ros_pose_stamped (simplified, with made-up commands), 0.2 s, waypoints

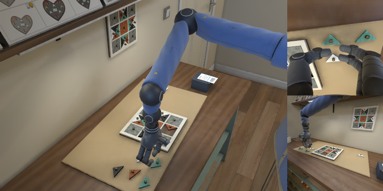R 657 -34 55, -1 0 -100, 35 94 0, 20, tips 0 -22 159, 15 20 160, -15 20 160. Base. Camera 444 765 1004, 24 -77 -58, -96 -29 -1
pose: {position: {x: 0.6570, y: -0.0342, z: 0.0546}, orientation: {x: -0.179, y: -0.984, z: -0.001, w: 0.005}}
gripper: {position: 0.0197}
thumb: {thumb_x: 0.0000, thumb_y: -0.0220, thumb_z: 0.1587}
index: {index_x: 0.0152, index_y: 0.0204, index_z: 0.1600}
middle: {middle_x: -0.0152, middle_y: 0.0200, middle_z: 0.1599}
base: {forward: 0.0000, left: 0.0000, turn_left: 0.000}

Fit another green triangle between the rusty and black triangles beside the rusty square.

pose: {position: {x: 0.6584, y: 0.0217, z: 0.0554}, orientation: {x: -0.196, y: -0.981, z: -0.001, w: 0.005}}
thumb: {thumb_x: 0.0000, thumb_y: -0.0219, thumb_z: 0.1587}
index: {index_x: 0.0152, index_y: 0.0205, index_z: 0.1599}
middle: {middle_x: -0.0152, middle_y: 0.0203, middle_z: 0.1601}
base: {forward: 0.0001, left: 0.0001, turn_left: 0.000}
